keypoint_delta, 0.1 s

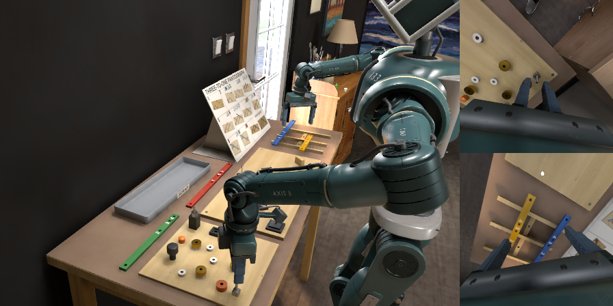R 301 539 1455, -1 100 0, -95 0 -30, 110. L 43 580 626, 0 100 1, 11 1 -99, 24. Base. Camera 642, 2 43 90, 100 -4 0

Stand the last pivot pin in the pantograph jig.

L500506500 B500500500
